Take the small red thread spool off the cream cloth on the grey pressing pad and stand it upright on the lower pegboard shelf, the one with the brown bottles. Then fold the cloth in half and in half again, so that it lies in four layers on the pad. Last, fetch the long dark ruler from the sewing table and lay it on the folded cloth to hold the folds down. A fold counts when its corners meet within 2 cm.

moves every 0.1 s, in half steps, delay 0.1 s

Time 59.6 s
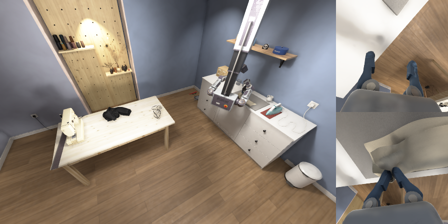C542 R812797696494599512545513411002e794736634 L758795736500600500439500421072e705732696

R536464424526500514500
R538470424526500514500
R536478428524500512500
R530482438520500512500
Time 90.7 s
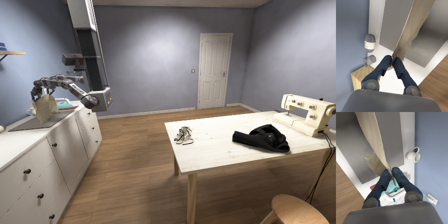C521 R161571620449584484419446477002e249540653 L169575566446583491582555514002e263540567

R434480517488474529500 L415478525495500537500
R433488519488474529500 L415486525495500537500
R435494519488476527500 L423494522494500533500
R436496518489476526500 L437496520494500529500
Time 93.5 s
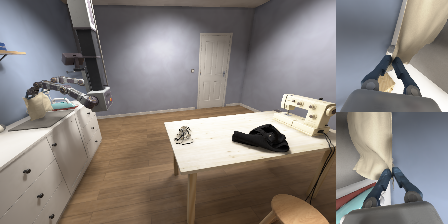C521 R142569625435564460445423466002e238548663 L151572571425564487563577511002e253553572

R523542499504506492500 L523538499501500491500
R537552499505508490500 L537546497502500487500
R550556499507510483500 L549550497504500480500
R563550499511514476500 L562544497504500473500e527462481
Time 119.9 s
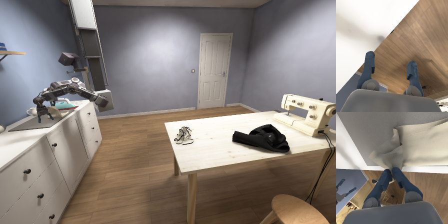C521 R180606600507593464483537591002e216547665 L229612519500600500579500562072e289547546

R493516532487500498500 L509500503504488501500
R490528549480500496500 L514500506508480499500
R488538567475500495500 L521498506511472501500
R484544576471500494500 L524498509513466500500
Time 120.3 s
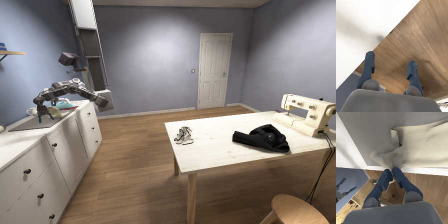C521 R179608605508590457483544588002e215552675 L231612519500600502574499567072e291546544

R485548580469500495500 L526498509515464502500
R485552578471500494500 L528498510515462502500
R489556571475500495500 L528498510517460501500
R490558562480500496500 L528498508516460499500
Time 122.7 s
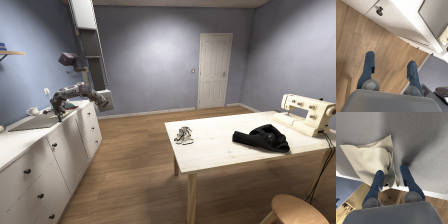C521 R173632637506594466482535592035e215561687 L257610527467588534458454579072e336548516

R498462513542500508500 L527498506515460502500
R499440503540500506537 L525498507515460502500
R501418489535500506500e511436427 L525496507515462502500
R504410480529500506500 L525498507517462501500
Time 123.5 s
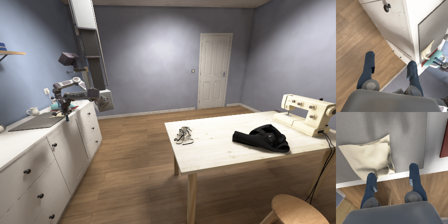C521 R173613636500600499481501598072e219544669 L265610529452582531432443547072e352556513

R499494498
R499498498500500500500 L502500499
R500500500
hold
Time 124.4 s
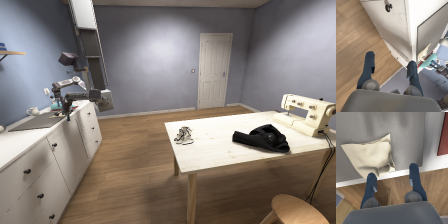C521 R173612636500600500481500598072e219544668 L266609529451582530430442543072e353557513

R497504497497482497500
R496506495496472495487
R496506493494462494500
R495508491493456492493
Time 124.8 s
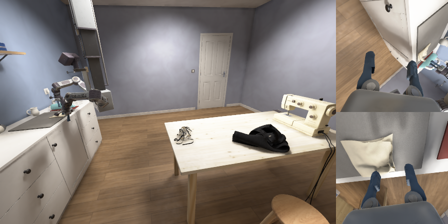C521 R172613635503600498469503595054e218544667 L266609529451582530430442543072e353557513

R494508489493452490500
R493508490493450490491
R493508490493450490500
R493508490493450490491
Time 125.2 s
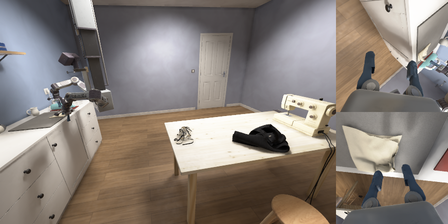C521 R171614633509599496445509583040e217545662 L266609529451582530430442543072e353557513

R494510489493450490500
R495510491493450490492
R495510491493450490500
R493508492493450490492
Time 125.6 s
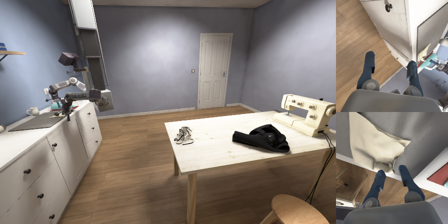C521 R171616632517599495425516564028e216545657 L266609529451582530430442543072e353557513

R493508492493450490500
R495508491493450490491
R494508489493450492500
R495510491493450492492
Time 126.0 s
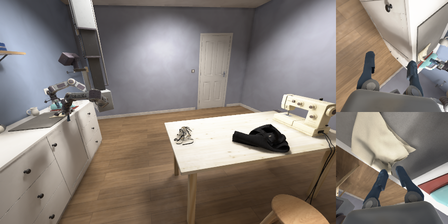C521 R169617630524597498410523536014e215547651 L266609529451582530430442543072e353557513

R493510492493450490500
R493510492493450490496
R493510492493450490500
R493510492493452490500
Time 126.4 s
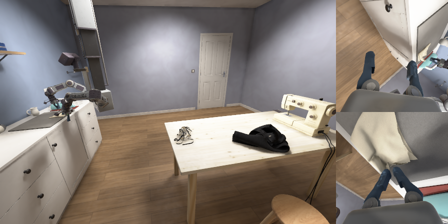C521 R169619629529596501405529513004e214550645 L266609529451582530430442543072e353557513

R496512493493454492500
R496520493493458492500
R501534496494470495500
R506548498497480497500
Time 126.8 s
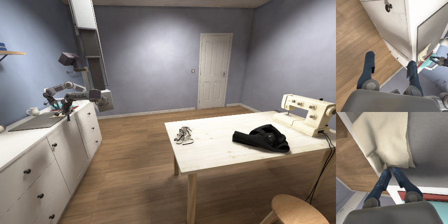C521 R168621627533594505406534489004e213553641 L266609529451582530430442543072e353557513

R511560501
R513564502
R511556503
R509544501
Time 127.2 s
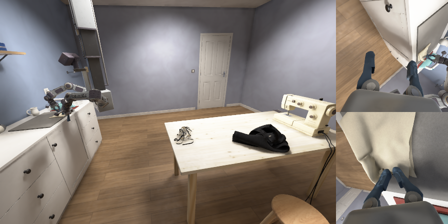C521 R170631628534594506407534485004e211556642 L266609529451582530430442543072e353557513

R506528500
R502516499
hold
R500504500
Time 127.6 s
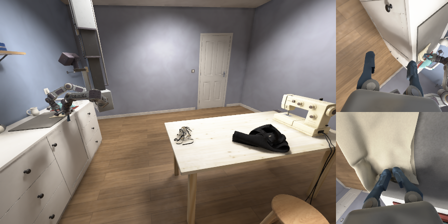C521 R170635628533594506407534485004e210557643 L266609529451582530430442543072e353557513

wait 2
R507498502499500498513
R513496502499500498526
R518494503
R520492502500500500540
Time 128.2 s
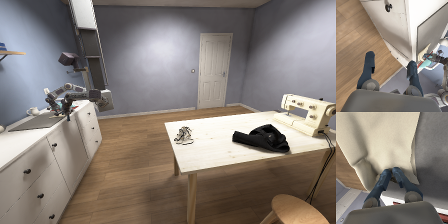C521 R171634628534594506407534485006e210556644 L266609529451582530430442543072e353557513

R520492504501500502500
R522494504499500504539
R520498502498500507500e510480524
R518500503499500511532e509482529
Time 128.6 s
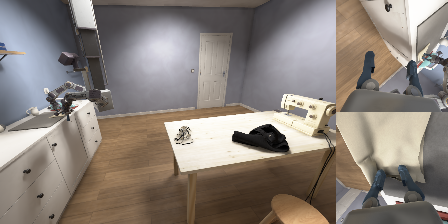C521 R175633628533594505407533485037e212552646 L266609529451582530430442543072e353557513

R516504503498500515500e510480532
R515508502498500520500
R511512501496500522500
R506512500496500522500
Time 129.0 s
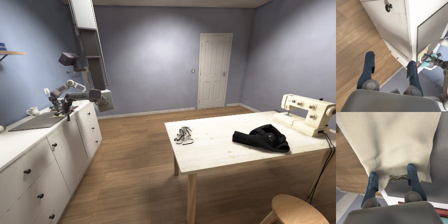C521 R177633629524597504404524484065e214548652 L266609529451582530430442543072e353557513

R504510501496500520500
R504508501497500516500
hold
hold
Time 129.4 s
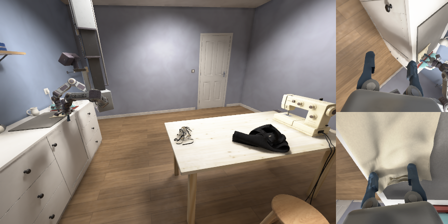C521 R178634629513599502402513484065e216546656 L266609529451582530430442543072e353557513

R502504499
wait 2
R500502500
R496502501501500497500
R492502501501500496500
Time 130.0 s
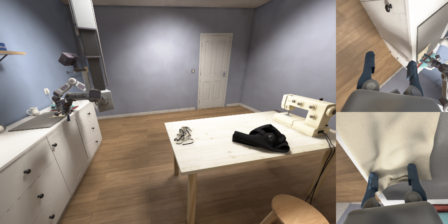C521 R177634629512599502402512484065e216546656 L266609529451582530430442543072e353557513

R488502502502500493500
R488502502
R488502502501500496500
R492502502
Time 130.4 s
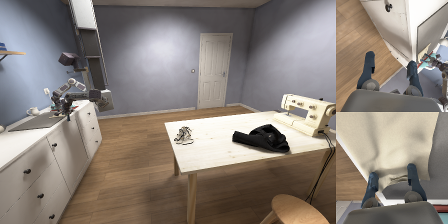C521 R176634629514599502402514484064e215547654 L266609529451582530430442543072e353557513

hold
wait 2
R501504502
R504504501
R508504499
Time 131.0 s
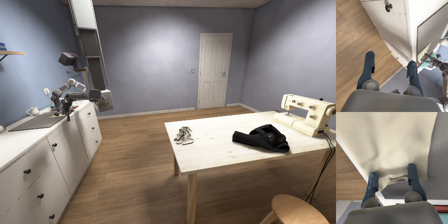C521 R175634629515599502402515484064e215547654 L266609529451582530430442543072e353557513

R512504498501500502500
R514504498
R514502498
R508496499
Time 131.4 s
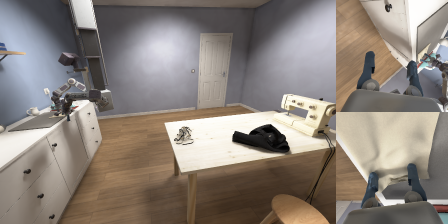C521 R177634629513599502402513484065e216546655 L265609529451582530430442543072e353557513

R504488499499500498490
R498472501499500498490
R492460501496500499490
R484464503489500499490
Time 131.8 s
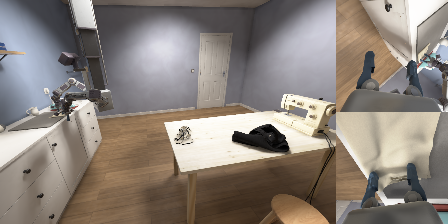C521 R177632629514599502402514484057e217545655 L266609529451582530430442543072e353557513

R481478506482500497469
R480492510477500495500
R478498511473500496465
R476502512472500496500
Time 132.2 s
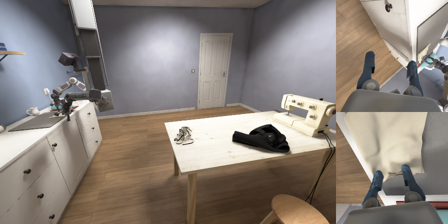C521 R174628630516599493403514482033e216546661 L266609529451582530430442543072e353557513

R477504514472500496478
R477504514472500496500
R478506511472500496500
R484516509478500496500
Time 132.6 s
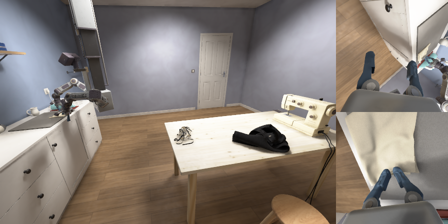C521 R170628632518595475403513480002e214550668 L266609529451582530430442543072e353557513

R489526506484500497500
R495532504
R496532501
R498526501
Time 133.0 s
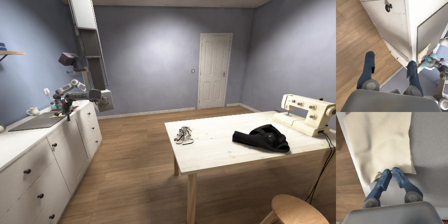C521 R169632633520593469403514479002e212554670 L266609529451582530430442543072e353557513

hold
R500508500
hold
hold
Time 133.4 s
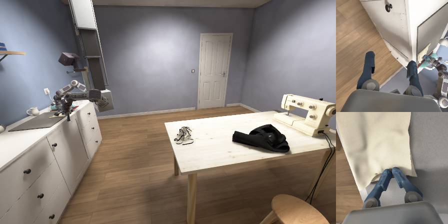C521 R169635633520593469403513479002e212555670 L266609529451582530430442543072e353557513

hold
R500498500
R501496502
R499496504
R500500506
R498504507
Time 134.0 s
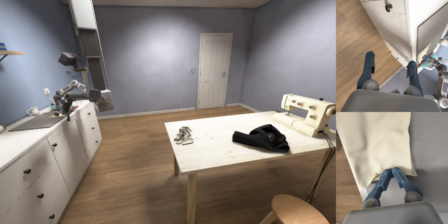C521 R169634633520593469403513479002e212554671 L266609529451582530430442543072e353557513

R499506504
R496506501
R492504501
R487502500
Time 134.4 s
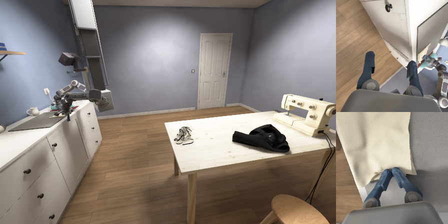C521 R168635634520593469403513479002e212555671 L266609529451582530430442543072e353557513

R485502498
R483502499
R485502498
hold
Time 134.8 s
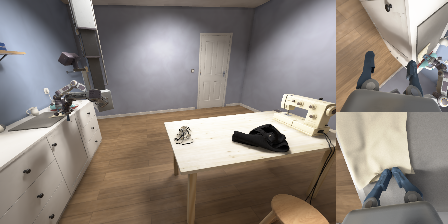C521 R166635634520593469403514479001e211556669 L266609529451582530430442543072e353557513

hold
R497502499
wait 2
R500496500
R500490500500500500508
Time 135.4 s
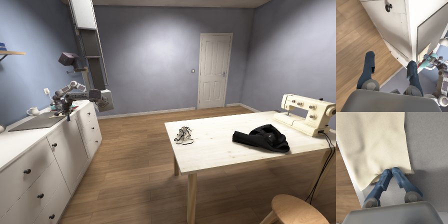C521 R165635634520593469403513479002e210556669 L266609529451582530430442543072e353557513

R500474500
R501458497503502501522
R507452496506506505500
R514454491512512505530
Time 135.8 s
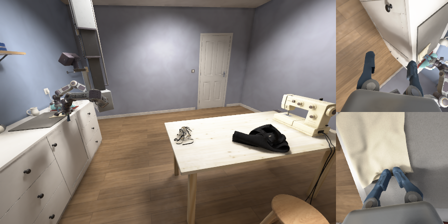C521 R165631633519593469403513479012e212553669 L266609529451582530430442543072e353557513

R522460489519520507500
R525462488521524508527e525462494
R527464487524526509500
R530466488526526509523
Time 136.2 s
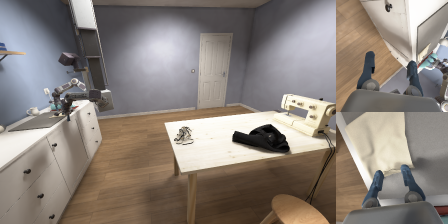C521 R169624632512596477401510491048e217547668 L266609529451582530430442543072e353557513

R530468488526526509500
R529468487526526509514
R529468487526526509500
R527470487523524507500
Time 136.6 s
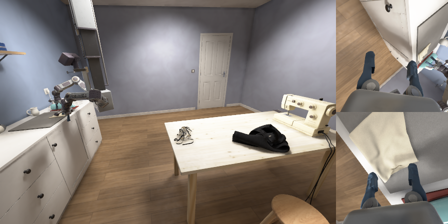C521 R173619630504599489400505507072e221541665 L266609529451582530430442543072e353557513

R522474491519518507500
R515482493514512504500
hold
R504496499
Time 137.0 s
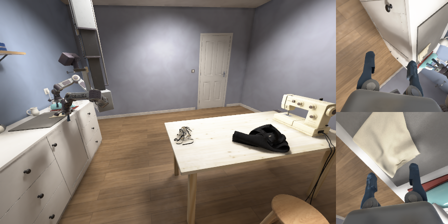C521 R177615628500600499402500517072e224538661 L266609529451582530430442543072e353557513

hold
R500500500500502500500
R500500500
hold
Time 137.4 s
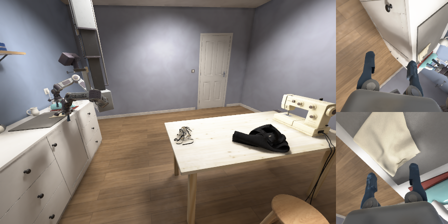C521 R177614628500600500402500518072e224538661 L266609529451582530430442543072e353557513

hold
R506498498
R517496493498502501500
R538490480492504502500
R561484468489508504500
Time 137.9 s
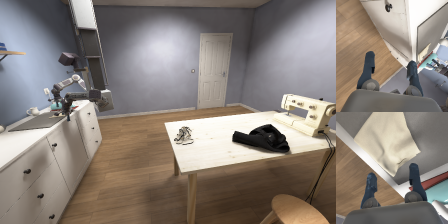C521 R178614628500600499402500519072e225537662 L266609529451582530430442543072e353557513

R583476457485512505500
R596472453482516504500
R603470448480516504500e528498561
R606470445480516504500e513512561
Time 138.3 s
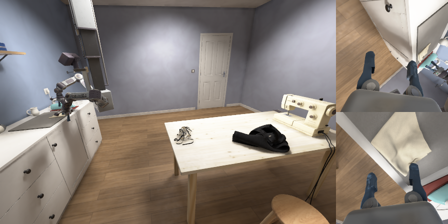C521 R193610620496599490404499527072e230535671 L266609529451582530430442543072e353557513

R606470445480516504500e499522555
R605470448480516504500e490524543
R600470452480514504500e486522530
R591474455482514504500e484518516
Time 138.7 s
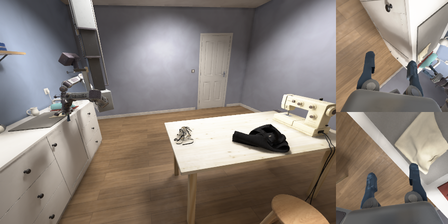C521 R208606613492598482406499534072e230538678 L266609529451582530430442543072e353557513

R569480466486510502500e485516505
R545488477e487512500
R524492488496504499500e491508499
R511498494
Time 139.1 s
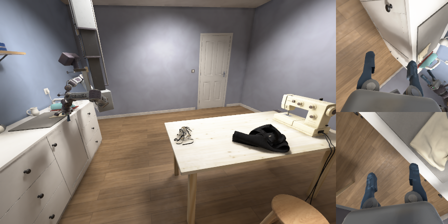C521 R219603608489596475408499540072e228540679 L266609529451582530430442543072e353557513

hold
hold
hold
hold
B499502501
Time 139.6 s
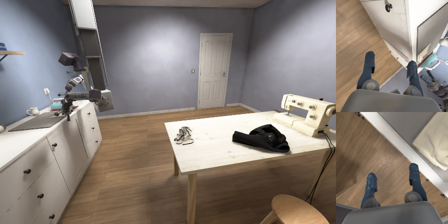C521 R220603607489596475408500540072e228540679 L266609529451582530430442543072e353557513

B497506504
R502500499 B494511508
B491516512
B488520515
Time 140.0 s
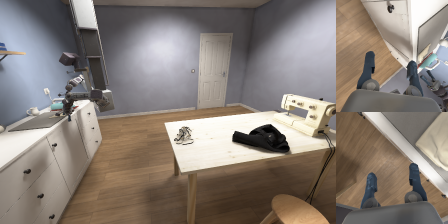C521 R224602604490596475408500538072e231540675 L271609527450582529430442541072e359557512

B485524518
B483528522
B480533525
B478537528
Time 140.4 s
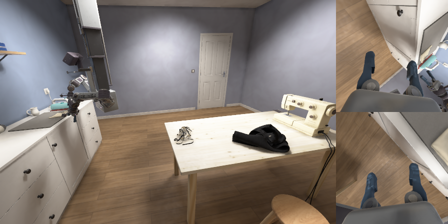C521 R237602594491596474406500533072e240540666 L290609520449582526427442537072e378557511

B476540530
B474543533
B471546536
B469550538
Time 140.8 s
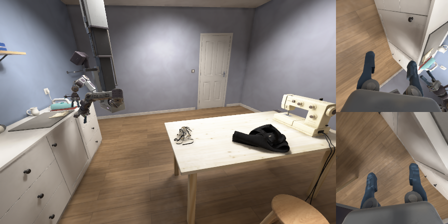C521 R259602580494596473403500524072e255540652 L318609512446582521424442530072e407557511

B467553540
B466556542
B464558544
B463559546
